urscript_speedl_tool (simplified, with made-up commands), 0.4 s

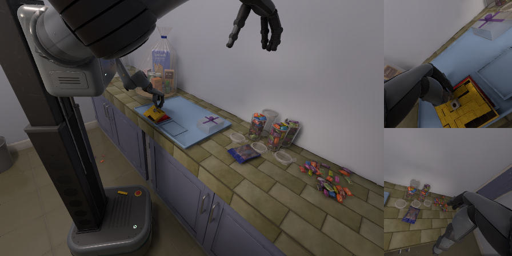R 169 53 548, 1 100 0, 98 -1 18, 96, tips 17 -11 123, 29 104 124, 6 105 125, -18 105 121. L -180 505 1020, -1 100 1, -74 0 -68, 3, tips 17 -40 124, 24 -58 125, 6 -60 124, -13 -40 67. Base. Camera 1345, 4 54 84, 100 -8 0

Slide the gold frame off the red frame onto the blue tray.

right: speedl(in_tool([0.000, 0.000, 0.000, 0.00, 0.00, 0.00]), a=5)
right: rq_move(0)
right: set_thumb([0.000, 0.000, 0.000])
right: set_index([0.000, 0.000, 0.000])
right: set_middle([0.000, 0.000, 0.000])
right: set_ring([0.000, 0.000, 0.000])
left: speedl(in_tool([0.000, -0.001, -0.016, 0.00, 0.00, 0.00]), a=5)
left: rq_move(255)
left: set_thumb([0.000, 0.000, 0.000])
left: set_index([-0.001, 0.010, -0.002])
left: set_middle([0.000, 0.012, 0.000])
left: set_ring([0.000, 0.000, 0.000])
set_base([0.000, 0.000, 0.000])
